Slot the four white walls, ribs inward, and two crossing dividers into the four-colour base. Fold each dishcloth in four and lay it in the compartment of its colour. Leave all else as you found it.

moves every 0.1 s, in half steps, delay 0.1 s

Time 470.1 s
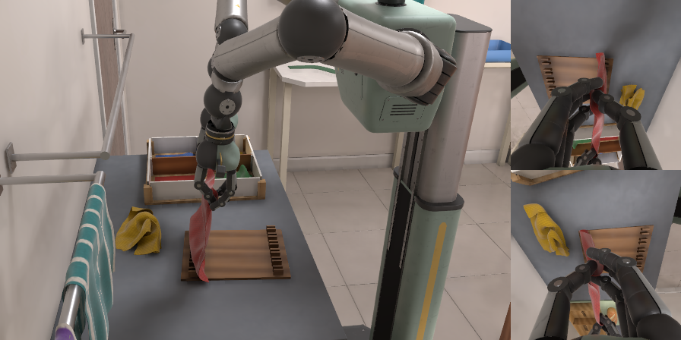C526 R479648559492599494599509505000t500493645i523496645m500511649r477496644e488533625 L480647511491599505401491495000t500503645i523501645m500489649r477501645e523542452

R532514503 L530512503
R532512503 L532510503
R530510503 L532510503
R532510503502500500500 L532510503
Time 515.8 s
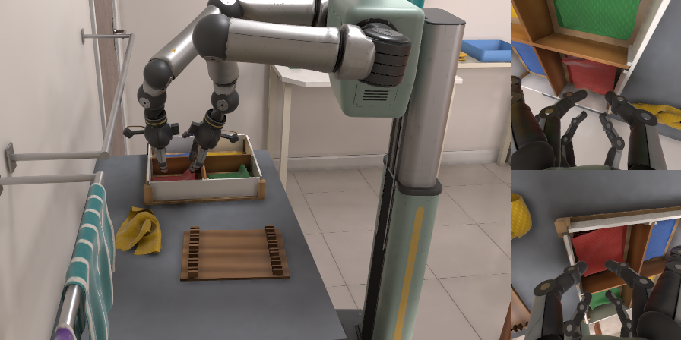C526 R438672607505596527483474595026t500477645i523603629m500521646r477603629e482566632 L458671610458589518517527405026t500523645i523398629m500479647r477397629e482564537

R506470492490500500500 L510470491491500496500e504474507
R506470490490500500500 L510470491491500496500
R506472490490500500500 L510472491489500496500
R505472488489500498500 L512472491489500496500
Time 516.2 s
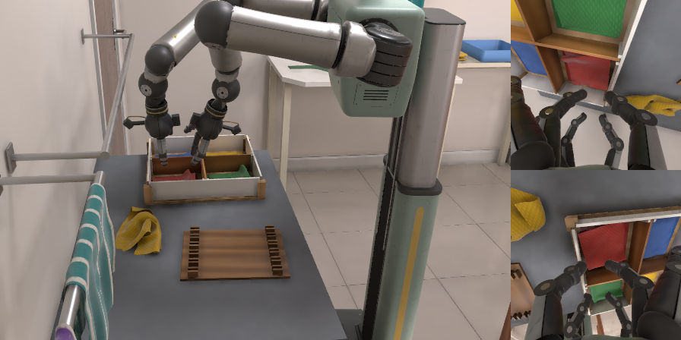C526 R439666605505598520483481597026t500477645i523603629m500521646r477603629e481560638 L460665608461591512517520404026t500523645i523398629m500479647r477397629e483558538

R506474490490500500500 L510474491491500496500
R506478492492500500500 L508480492493500496500
R505484495494500499500 L507484494495500497500
R503490497 L505488497496500499500
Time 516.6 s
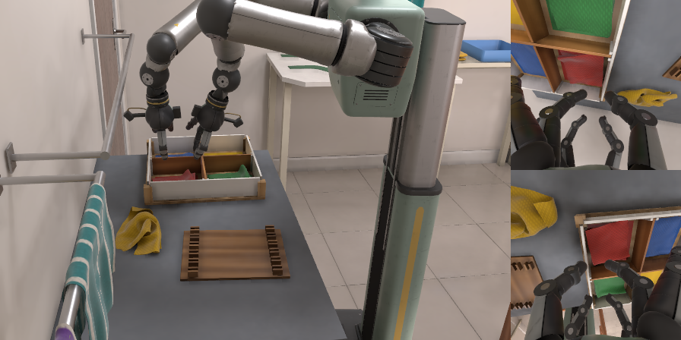C526 R440661602505599513483488598026t500477645i523603629m500521646r477603629e481557643 L462660606464593505518513402026t500523645i523398629m500479647r477397629e484554540

R504494499498500500500
hold
R502498500
hold
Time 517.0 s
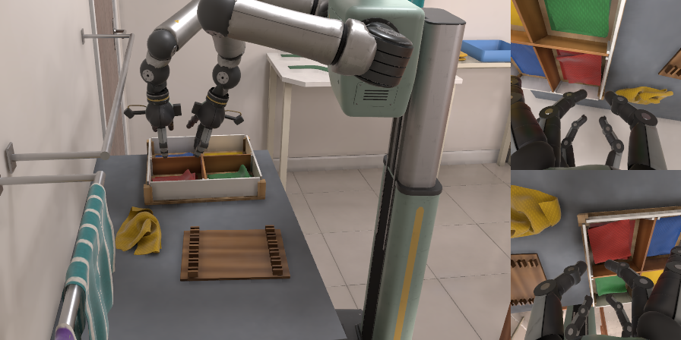C526 R440660602505599511483490598026t500477645i523603629m500521646r477603629e481556645 L462658606465593504518511402026t500523645i523398629m500479647r477397629e485553541

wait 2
Lt500503501i500501501m500497500r500501501
Lt500515504i500508506m500485503r500508506
Lt500531505i500518513m500471504r500518513
Lt500544501i500524515m500457501r500524515
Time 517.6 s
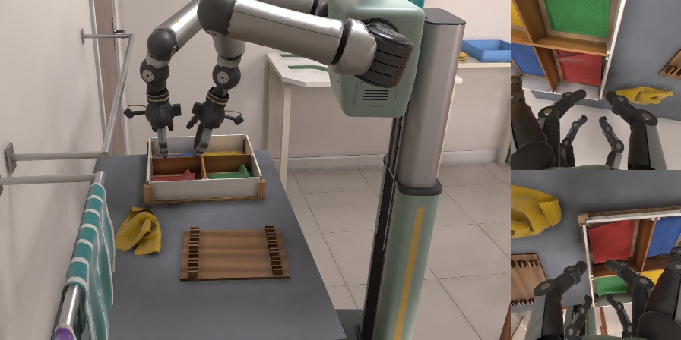C526 R440660602505599511483490598026t500477645i523603629m500521646r477603629e481556644 L462658606465593504518511402034t500526646i523400631m500475648r477399631e484553541

Lt500540497i500521512m500461497r500521512
Lm500475495
Lt500515495
hold
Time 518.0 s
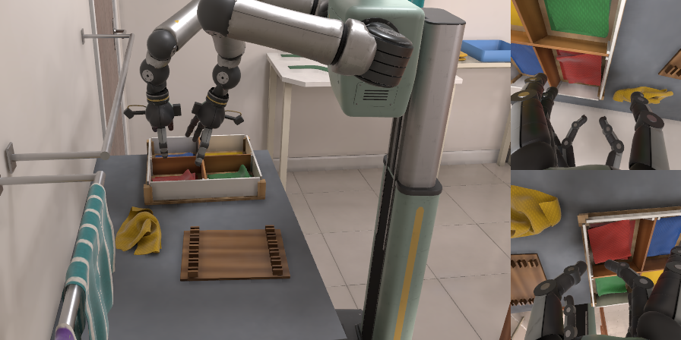C526 R440660602505599511483490598026t500477645i523603629m500521646r477603629e481556644 L462658606465593504518511402121t500569648i523424646m500430648r477423646e484553541

hold
R504498501500502500500t500496500m500504500 L502498491500504500500t500499499i500504500m500503500r500504500
R505496503498506499500t500493500m500507500 L504498481498506499500t500494500i500508500m500507500r500508500
R505496505498510499500 L504500472498510499500t500491500i500510500m500509500r500510500
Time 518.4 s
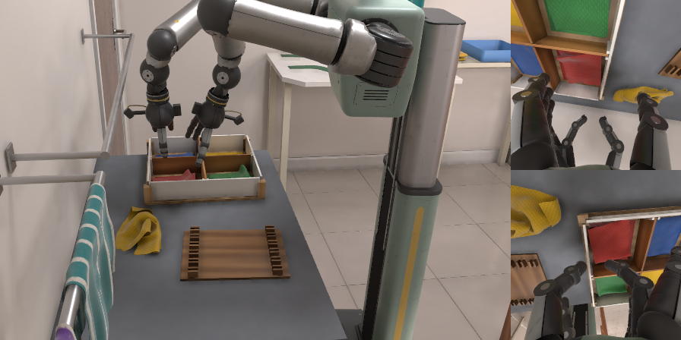C526 R440660602505599511483490598027t500477645i523603629m500521646r477603629e481556645 L462658605465593504517511402126t500575645i523426647m500427647r477426647e484553540

R508496506498512499500 L502500465498512499500t500489500i500510500m500510500r500510500
R508494508496514499500 L502498456495516497500t500491500i500510500m500510500r500510500e501488454
R511494510494518499500 L502498448495518497500t500493500i500510500m500511500r500510500e503488454
R511494512494520499500 L503500444495518495500t500494500i500511500m500511500r500510500
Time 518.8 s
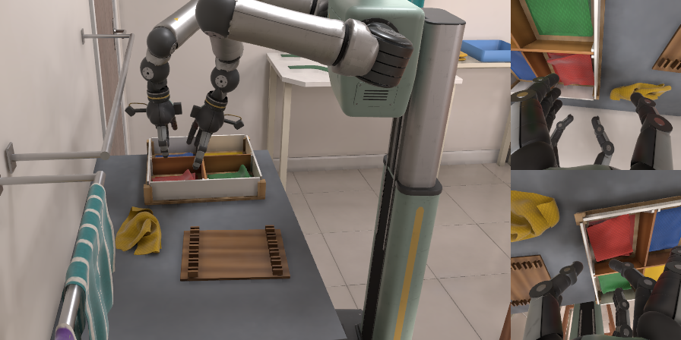C526 R441659603507599508492492599040t500471645i523603629m500528646r477603629e481556649 L462659597467594505507508401106t500563646i523440647m500440647r477440647e485551533

R511494512495520497500 L501500444495520495500t500494499i500511499m500511499r500510499
R511494510495520497500 L500502447493520497500t500493499i500511500m500511500r500510500
R513494509493520497500 L498502447493520497500t500492499i500511500m500511500r500511500
R513492511493522496500 L496504448493522497500t500491499i500511500m500512500r500511500
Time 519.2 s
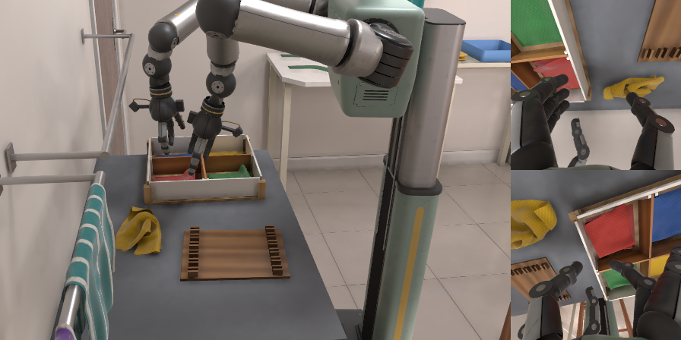C526 R443658605509600503506496600040t500470645i523603629m500528646r477603629e481557656 L462659587470595505495504400088t500557646i523451646m500452646r477450647e486549521

R515492511494524493500 L492506448493524497500t500491500i500512500m500512500r500512500e511494458
R517494510494524493500 L488506451491526496500t500490500i500512500m500512500r500511500
R519494510494524493500 L487506456491524498500t500490500i500512500m500512500r500512500
R517494510494526493500 L484508459491524498500t500490500i500512500m500512500r500512500e505516462
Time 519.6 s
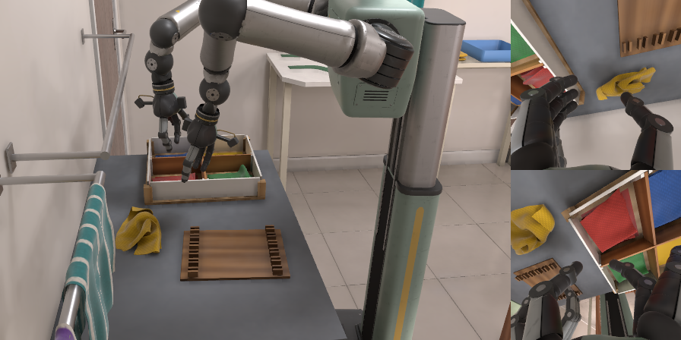C526 R446657607513599496525501597040t500470645i523603629m500528646r477603629e482558663 L461660574473596505474498403062t500547645i523466647m500467647r477465647e488548511

R519494510494524491500 L483510463491524498500t500490500i500510500m500505500r500512500e503526462
R518494508494524491500 L481510465492524500500t500489500i500505500m500505500r500506500
R518494508496524491500 L482510467494524499500t500488500i500504500m500504500r500505500
R520494508496524491500 L482510469492524500500t500488500i500502500e503518479
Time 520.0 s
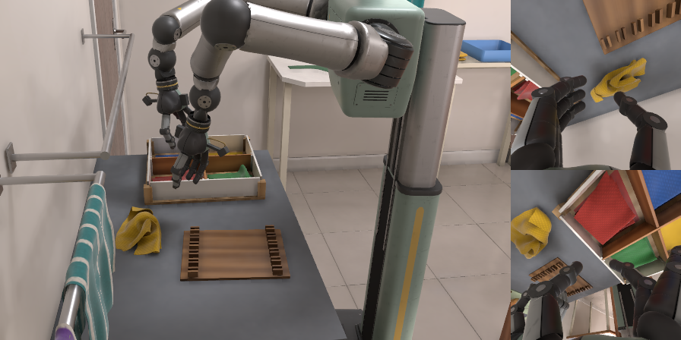C526 R449656609517598489543502590040t500470645i523603629m500528646r477603629e483561671 L456663565475597504457493410042t500536645i523478647m500476647r477478647e490551504

R520494508494524491500 L480510470492524500500t500497500m500501500e502528475
R520494508494524491500 L480512470492522500500t500497499i500503499m500503499r500503499e502522481
R518494508494524491500 L481510472494520499500t500498500i500501500m500501500r500500499e502522483
R518494506494524491500 L481510474494520499500t500495500e502526483
